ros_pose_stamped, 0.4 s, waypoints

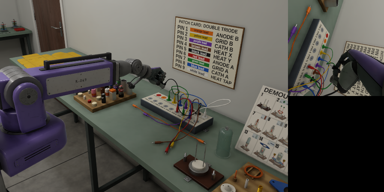R 703 -140 190, 44 -68 -59, 81 58 -6, 0, tips 19 37 103, 20 59 104, 7 32 70, -8 28 64, -17 31 56. Base. Camera -298 -804 708, 70 56 -43, 63 -78 1
pose: {position: {x: 0.7025, y: -0.1403, z: 0.1896}, orientation: {x: 0.394, y: 0.798, z: -0.232, w: 0.391}}
gripper: {position: 0.0000}
thumb: {thumb_x: 0.0190, thumb_y: 0.0370, thumb_z: 0.1034}
index: {index_x: 0.0195, index_y: 0.0585, index_z: 0.1037}
middle: {middle_x: 0.0066, middle_y: 0.0323, middle_z: 0.0701}
ring: {ring_x: -0.0082, ring_y: 0.0283, ring_z: 0.0640}
little: {little_x: -0.0173, little_y: 0.0311, little_z: 0.0564}
base: {forward: 0.0000, left: 0.0000, turn_left: 0.000}

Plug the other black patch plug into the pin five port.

pose: {position: {x: 0.7043, y: -0.1191, z: 0.1580}, orientation: {x: 0.425, y: 0.722, z: -0.297, w: 0.459}}
thumb: {thumb_x: 0.0189, thumb_y: 0.0412, thumb_z: 0.1014}
index: {index_x: 0.0200, index_y: 0.0539, index_z: 0.1015}
middle: {middle_x: 0.0066, middle_y: 0.0322, middle_z: 0.0709}
ring: {ring_x: -0.0086, ring_y: 0.0284, ring_z: 0.0626}
little: {little_x: -0.0167, little_y: 0.0312, little_z: 0.0571}
